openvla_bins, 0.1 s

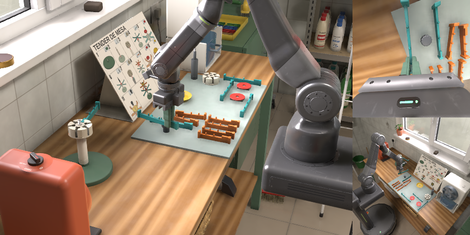R -23 16 1574, -1 87 49, 54 -41 73, 5. Base. Camera 859, 1 -87 -49

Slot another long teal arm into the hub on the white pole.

116 124 117 128 153 141 1 128 128 128
